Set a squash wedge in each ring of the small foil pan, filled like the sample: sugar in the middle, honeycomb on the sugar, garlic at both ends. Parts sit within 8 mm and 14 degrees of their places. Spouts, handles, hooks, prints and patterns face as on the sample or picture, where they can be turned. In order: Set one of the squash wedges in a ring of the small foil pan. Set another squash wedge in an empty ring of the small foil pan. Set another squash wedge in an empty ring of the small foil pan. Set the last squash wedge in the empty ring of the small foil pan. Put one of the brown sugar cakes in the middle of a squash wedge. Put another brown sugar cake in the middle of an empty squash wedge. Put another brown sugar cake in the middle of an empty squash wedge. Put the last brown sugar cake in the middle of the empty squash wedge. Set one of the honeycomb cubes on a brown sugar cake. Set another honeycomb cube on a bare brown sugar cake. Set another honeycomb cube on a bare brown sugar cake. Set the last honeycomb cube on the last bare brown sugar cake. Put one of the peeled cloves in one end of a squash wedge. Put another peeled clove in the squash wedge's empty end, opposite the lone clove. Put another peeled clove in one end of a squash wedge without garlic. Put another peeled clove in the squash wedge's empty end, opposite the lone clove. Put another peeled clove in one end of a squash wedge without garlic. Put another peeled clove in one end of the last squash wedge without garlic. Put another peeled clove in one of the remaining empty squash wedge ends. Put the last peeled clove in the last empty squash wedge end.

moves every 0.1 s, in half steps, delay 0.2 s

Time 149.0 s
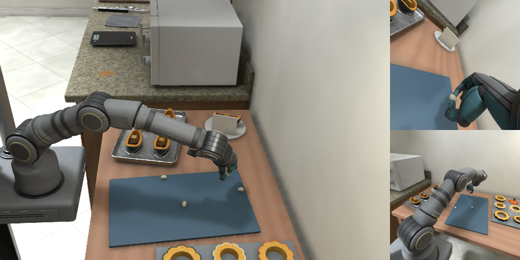C535 R534704485506600498553498585003t514526590i515548592m506537559e445645474

R444500573500458494500
R444498571500458494500
R444498571502458496500
R444500571502456496500
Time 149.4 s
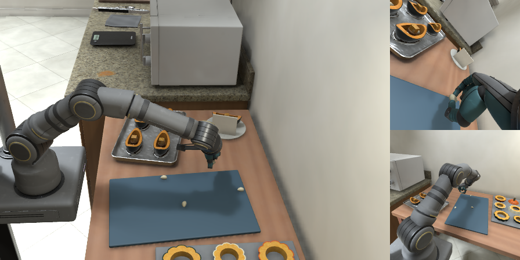C535 R524704498511599500529497596003t514526590i515548592m506537559e440637477

R444500571502456494500
R444500571502458494500
R444498571504458494500
R444500571504458496500
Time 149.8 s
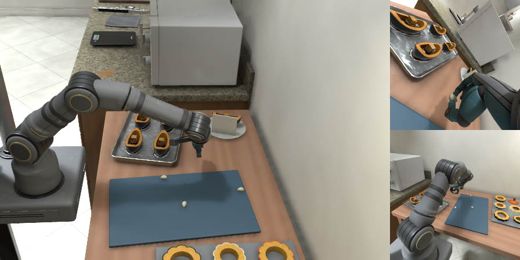C535 R513704512514599504501496600003t514526590i515548592m506537559e436633479

R444500571504458496500
R444500571504458496500
R446500571504458496500
R446498571506458496500
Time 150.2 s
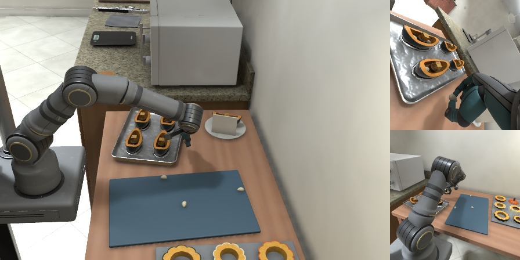C535 R503704525516598510474494596003t514526590i515548592m506537559e434630481

R446500571506456496500
R446500569506458496500
R446500571506458496500
R446498571506458496500
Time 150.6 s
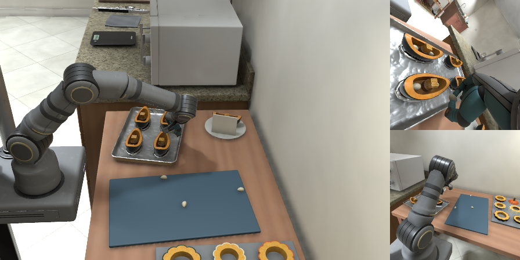C535 R492704539515597517448493585003t514526590i515548592m506537559e433630484

R446498571506458498500
R446498571506458498500
R448500569508458498500
R448500569508458500500
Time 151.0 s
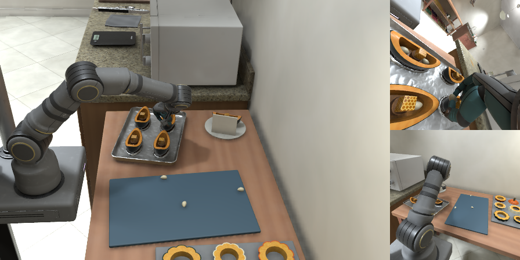C535 R482704553511596524427491568003t514526590i515548592m506537559e434631489

R448500571508458500500
R446502571506458500500
R448504569506458500500
R453512561506462500500
